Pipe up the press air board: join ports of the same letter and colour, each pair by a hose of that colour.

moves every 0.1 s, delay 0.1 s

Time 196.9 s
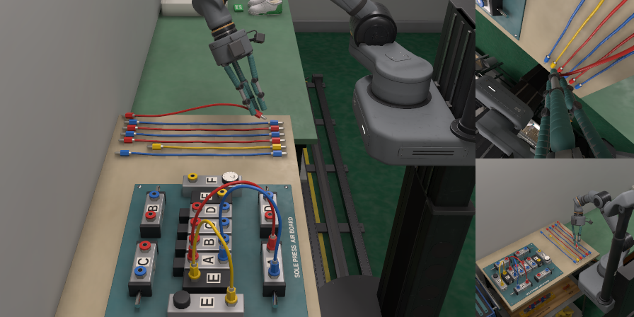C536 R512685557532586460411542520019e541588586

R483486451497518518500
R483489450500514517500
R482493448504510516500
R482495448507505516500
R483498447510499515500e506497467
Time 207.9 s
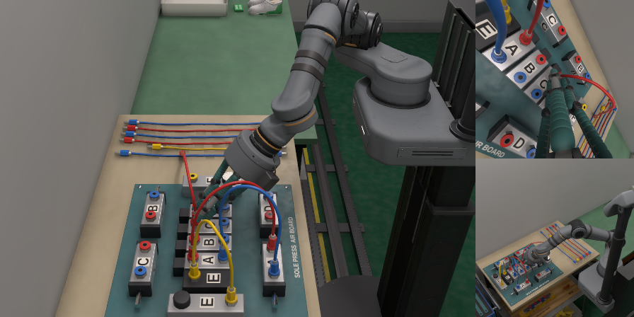C536 R482695470439578489423438486020e550606523

hold
hold
R505499503500500499500
R514492505500499497500
R525483506501499496500
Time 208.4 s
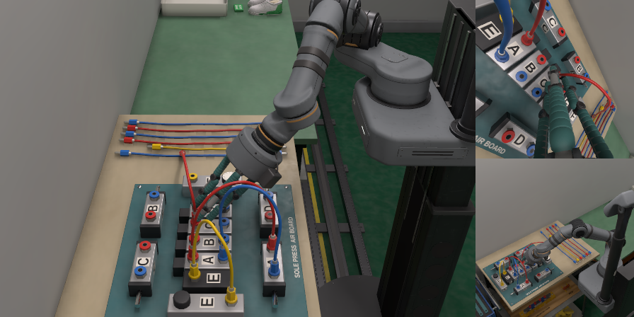C536 R485692470439579488423438485032e551603524

R532477507502498494500
R536475507502497493500
R537474508502497492500
R537474510503497491500
R536473513503495490500
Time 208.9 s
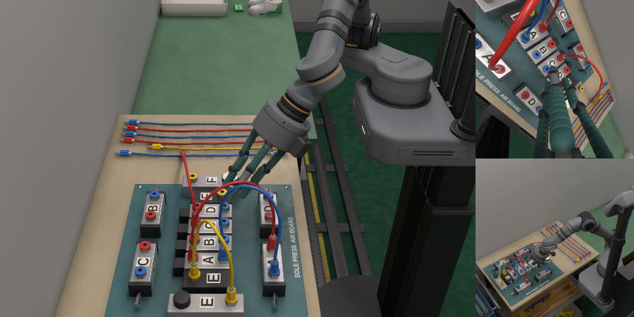C536 R504678474450586487417448479032e559588532

R524477524505492488500
R506482539507486484500
R492487549509482481500
R484490552510480480500
R483492551511479481500
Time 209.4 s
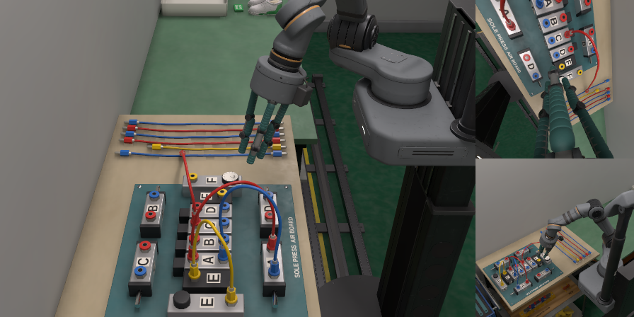C536 R508669492476596489414473456032e556578546

R483493550512479483500
R482496549513479484500
R479501546514479486500
R475508541514478488500
R472514536515477490500
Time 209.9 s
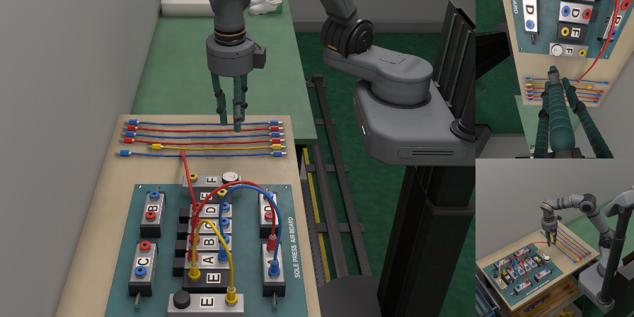C536 R498667518506600507436509424032e540579548

R469520531515476492500
R466526527515475494500
R464532524514475496500
R463535521514474497500
R463535520514474498500
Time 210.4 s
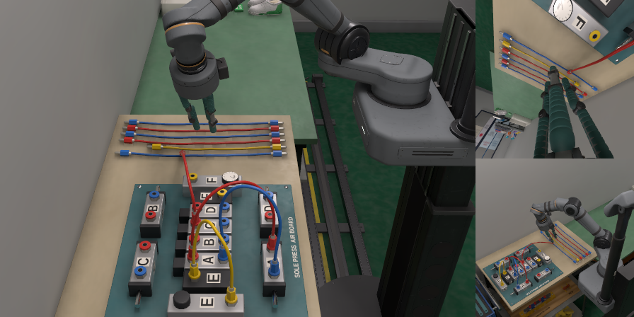C536 R479682534509592539483540410032e519593535

R463535519513475500500e482530484
R470533516510479501500e489526491
R481529513507486501500e493521495
R490520507504492502500
R496509503
